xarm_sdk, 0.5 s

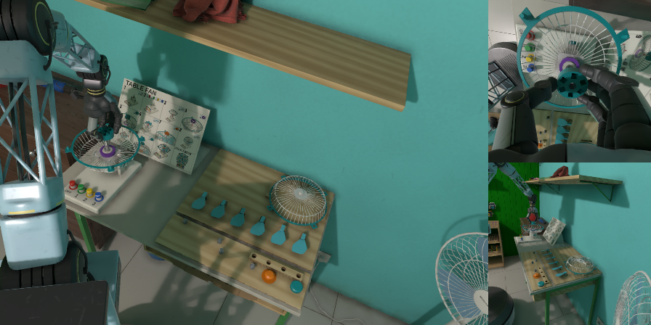R 735 -23 235, 0 0 -100, 89 -46 0, 51, tips 0 -33 175, 30 26 177, 0 41 178, -30 26 177. Camera -314 -244 1151, 67 -22 -71, -18 -97 14
arm.set_servo_cartesian([734.5, -23.0, 235.4, -179.8, -0.2, 62.9])
arm.set_gripper_position(285)
arm.move_thumb(0.0, -33.0, 174.5)
arm.move_index(30.3, 25.9, 176.8)
arm.move_middle(0.0, 41.3, 178.4)
arm.move_ring(-30.3, 26.4, 176.5)

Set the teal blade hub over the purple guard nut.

arm.set_servo_cartesian([730.0, -19.9, 223.1, -181.0, -0.1, 63.6])
arm.set_gripper_position(202)
arm.move_thumb(0.0, 4.8, 158.1)
arm.move_index(30.3, 8.4, 170.9)
arm.move_middle(0.0, 8.4, 169.4)
arm.move_ring(-30.3, 8.7, 170.6)
